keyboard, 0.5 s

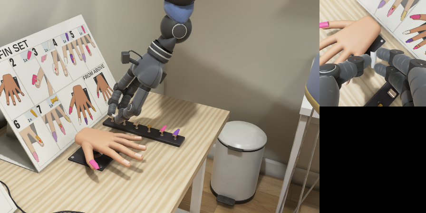R -85 502 844, -51 84 -16, -32 -2 95, 6, tips 0 -14 177, 15 15 178, -15 13 178. Base. Camera 599, 2 49 87, 100 -4 0

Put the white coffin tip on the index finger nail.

> d15 r1 s64 k2 e25 l2 x6
